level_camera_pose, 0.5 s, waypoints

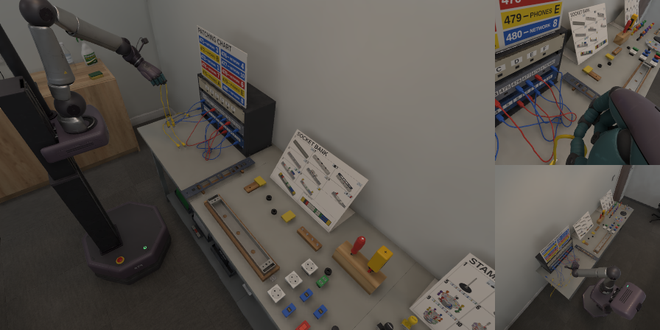R -424 671 1263, 20 93 29, 82 0 -57, 0, tips 18 40 106, 19 54 108, 7 45 65, -10 42 57, -22 41 52. Base. Camera 1842, 2 70 71, 100 -2 0
R394668566520593529582500443000t500500500i500500500m500500500r500500500l500500500 B500500500

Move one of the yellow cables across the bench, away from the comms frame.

R424679523520594526580500440000t500504498i500497497
